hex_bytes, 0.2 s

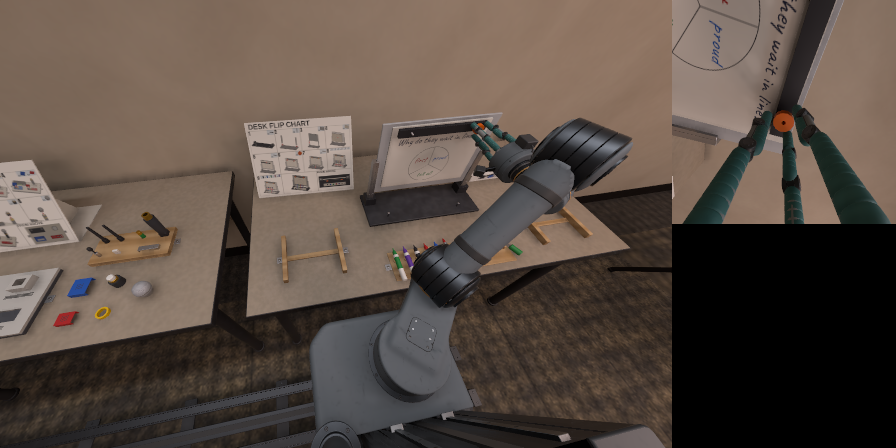R 458 400 684, -18 1 98, -85 -50 -15, 38. Base. Camera 734, 0 79 61, 100 0 0

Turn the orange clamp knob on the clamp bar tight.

7FF7FD8048057E73FAB42800800800
